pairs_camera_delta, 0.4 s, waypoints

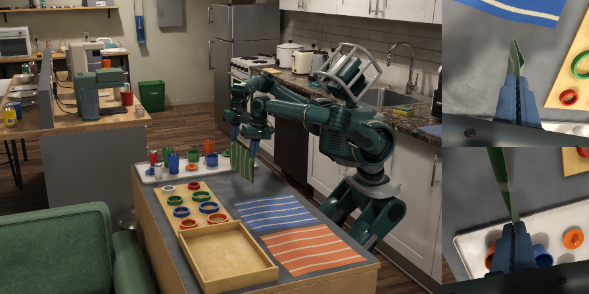R 56 -36 2060, -12 97 21, -94 -4 -34, 2. L 125 30 1873, -14 93 35, -94 -1 -33, 2. Base. Camera 811, -2 -95 -32

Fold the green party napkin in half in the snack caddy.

R: position x=-7 y=-16 z=-8 rotation rx=-0.8 ry=-0.9 rz=+2.8 grip=-2 | L: position x=-8 y=-16 z=-8 rotation rx=-0.7 ry=-1.0 rz=+2.8 grip=-2
